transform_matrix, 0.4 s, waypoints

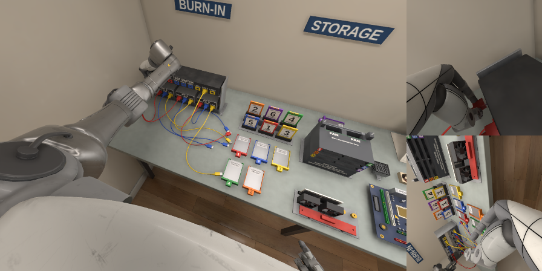R 231 -224 199, 62 71 32, 49 -4 -87, 9, tips 16 33 135, 16 68 135, 7 47 80, -11 44 71. L 753 581 160, 13 3 -99, 3 -100 -3, 2, tips 17 -42 132, 16 -70 136, 7 -49 68, -12 -46 60. Base. Head 22 55. Camera 120 28 746, 53 22 -82, 38 -93 0
right matrix: 0.611 0.486 0.625 0.231 -0.698 -0.040 0.715 -0.224 0.373 -0.873 0.315 0.199; gripper: 0.009; thumb: 0.016 0.033 0.135; index: 0.016 0.068 0.135; middle: 0.007 0.047 0.080; ring: -0.011 0.044 0.071
left matrix: 0.991 0.026 0.131 0.753 0.023 -0.999 0.030 0.581 0.132 -0.027 -0.991 0.160; gripper: 0.002; thumb: 0.017 -0.042 0.132; index: 0.016 -0.070 0.136; middle: 0.007 -0.049 0.068; ring: -0.012 -0.046 0.060
base: 0.000 0.000 0.000
head: 0.385 0.959

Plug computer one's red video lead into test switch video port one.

right matrix: 0.611 0.487 0.624 0.230 -0.698 -0.040 0.715 -0.224 0.373 -0.872 0.315 0.199; thumb: 0.015 0.032 0.134
left matrix: 0.991 0.027 0.133 0.759 0.023 -0.999 0.032 0.580 0.134 -0.028 -0.991 0.159; gripper: 0.000; thumb: 0.019 -0.067 0.121; index: 0.027 -0.022 0.110; middle: 0.007 -0.050 0.066; ring: -0.012 -0.047 0.058
base: 0.000 0.000 0.001
